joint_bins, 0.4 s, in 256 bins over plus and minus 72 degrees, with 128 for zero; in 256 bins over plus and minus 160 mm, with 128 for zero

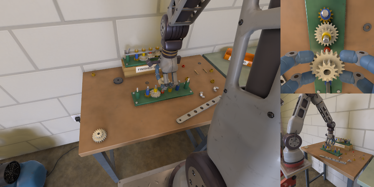R joints 8 16 126 0 38 -7, 707 -56 77, 0 0 -100, 100 -1 0, 37, tips 19 -27 130, 18 26 130, -18 26 130, -18 -27 130. Torso joints 377. Base. Head -15 48. Camera 300 169 497, 65 -18 -74, -26 -97 0

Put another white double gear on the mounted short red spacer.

128 128 128 128 127 119 44 128 128 128 128 128 128 128 128 128 128 128 128 128 128 128 128 128 128
